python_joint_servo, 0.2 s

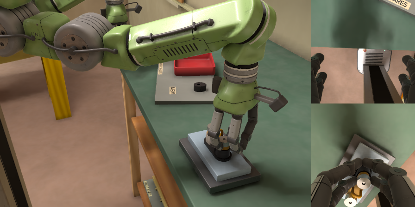R joints 34 -4 75 36 128 137 -117, 465 -456 82, 0 0 -100, -85 -52 0, 0, tips 18 -8 146, 18 5 146, -18 19 147, -18 -17 147. L joints -9 -54 88 82 114 155 -148, 356 155 96, 0 0 -100, 0 -100 0, 126, tips 18 74 147, 18 -74 147, -18 -74 147, -18 74 147. Torso joints 839. Base. Camera 168 -927 491, 24 83 -50, 95 -30 -3
right.servo_j([0.595, -0.062, 1.305, 0.628, 2.242, 2.389, -2.048])
right.gripper.move(0.000)
right.move_thumb(0.018, -0.008, 0.146)
right.move_index(0.018, 0.005, 0.146)
right.move_middle(-0.018, 0.019, 0.147)
right.move_ring(-0.018, -0.017, 0.147)
left.servo_j([-0.153, -0.949, 1.540, 1.426, 1.984, 2.711, -2.575])
left.gripper.move(0.126)
left.move_thumb(0.018, 0.074, 0.147)
left.move_index(0.018, -0.074, 0.147)
left.move_middle(-0.018, -0.074, 0.147)
left.move_ring(-0.018, 0.074, 0.147)
torso.move(0.839)
base.move(0.000, 0.000, 0.000)

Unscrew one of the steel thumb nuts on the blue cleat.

right.servo_j([0.595, -0.063, 1.303, 0.630, 2.242, 2.387, -2.047])
right.move_thumb(0.018, -0.010, 0.145)
right.move_index(0.018, 0.007, 0.146)
right.move_middle(-0.018, 0.016, 0.145)
right.move_ring(-0.018, -0.013, 0.145)
